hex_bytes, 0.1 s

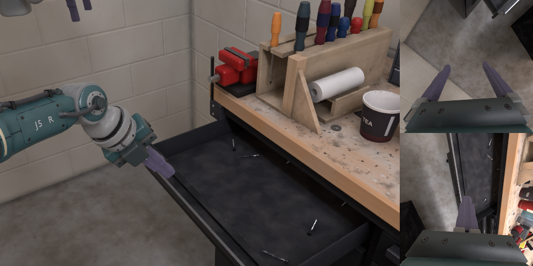R -65 476 577, 46 82 34, 79 -56 27, 0. L -299 317 1013, 8 100 -1, -10 0 -100, 80. Camera 652, 0 56 83, 100 1 0

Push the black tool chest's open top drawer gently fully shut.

7F77E482A800800800FEF7FD800826800800800000
